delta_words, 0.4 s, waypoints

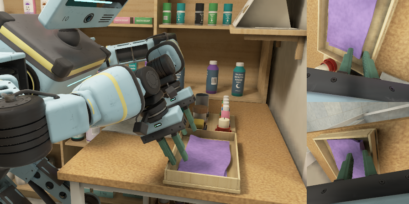R 68 341 694, 46 89 -2, -87 45 20, 22. L 116 341 893, 43 88 -19, -86 47 19, 22. Base. Camera 397, 0 27 96, 100 -2 0

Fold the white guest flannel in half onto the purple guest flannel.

R left 16 up 35 away 4 tipleft 3 open 4 L left 17 up 34 away 4 tipaway 1 tipleft 3 open 3
